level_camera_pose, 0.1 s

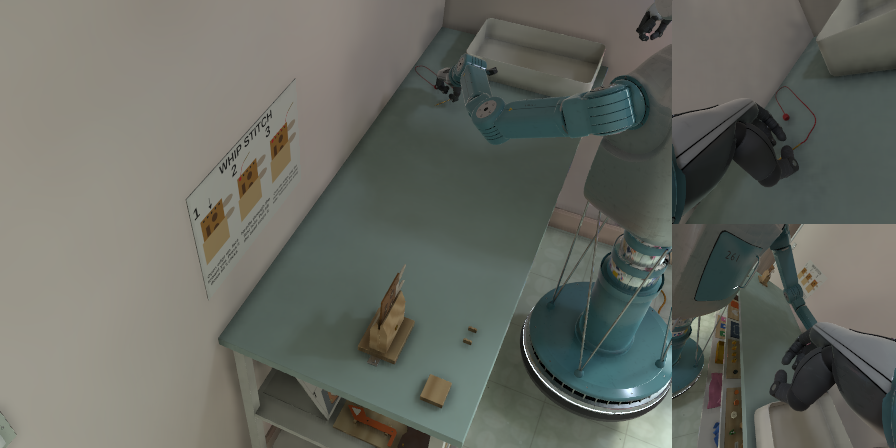R 856 1072 1716, -15 99 -8, -87 -17 -46, 4, tips 18 34 106, 19 61 108, 6 43 74. L 339 1317 1795, 4 99 11, 51 8 -85, 4, tips 18 -33 106, 18 -61 108, 6 -43 74. Base. Camera 1339, 0 72 69, 100 0 0
R714768679485599492413483454004t500500500i500500500m500500500 L585829699504599511551508415004t500500500i500500500m500500500 B500500500

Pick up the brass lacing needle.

Rt500499500 L584833700503599512551508415004i500500499
